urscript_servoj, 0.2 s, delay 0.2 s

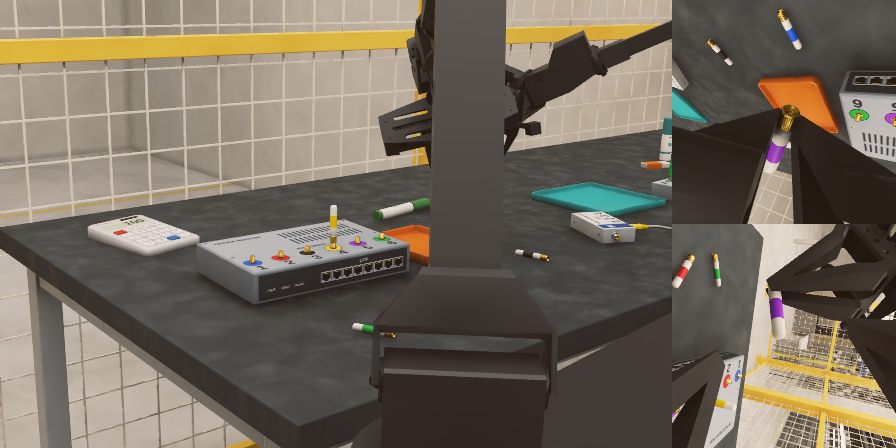R joints 28 36 81 82 69 -42, 458 -49 179, -19 94 -27, -37 19 91, 66. L joints 48 23 86 16 32 -2, 426 12 159, 31 -57 -76, 68 69 -24, 8. Camera -217 846 376, 69 -68 -26, -70 -71 2
servoj([0.4821, 0.6266, 1.4067, 1.4378, 1.2006, -0.7291]) # right
rq_move(0) # right
servoj([0.8451, 0.4022, 1.5054, 0.2822, 0.5518, -0.0313]) # left
rq_move(225) # left

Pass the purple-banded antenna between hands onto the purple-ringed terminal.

servoj([0.4960, 0.6386, 1.3985, 1.4434, 1.1858, -0.7283]) # right
servoj([0.8431, 0.3983, 1.5057, 0.2914, 0.5411, -0.0296]) # left
rq_move(255) # left
